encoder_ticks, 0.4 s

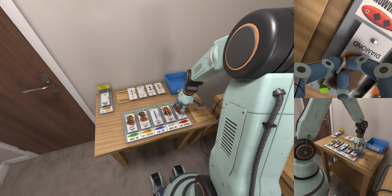R joints 20 17 117 5 37 -113, 379 -141 34, 0 0 -100, 1 100 0, 12, tips 0 -13 147, 12 7 147, -13 8 147. Torso joints 240. Base. Head -16 50. Camera 49 189 621, 62 -18 -77, -28 -96 0
2270,2246,3380,2106,2468,762,12,0,-13,147,12,7,147,-13,8,147,240,0,0,2048,1866,2617

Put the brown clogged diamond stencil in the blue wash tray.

2270,2246,3380,2106,2468,762,2,0,-13,147,4,2,146,-7,4,146,240,0,0,2048,1865,2615
